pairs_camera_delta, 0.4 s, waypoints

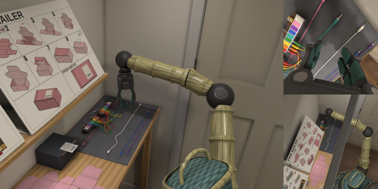R -78 39 1364, 3 90 43, 100 -6 6, 54. Base. Camera 763, 6 -87 -48

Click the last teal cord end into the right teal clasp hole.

position x=-10 y=-13 z=+46 rotation rx=-2.3 ry=+19.3 rz=+15.7 | base forward=+0 left=+0 turn_left=+0.0
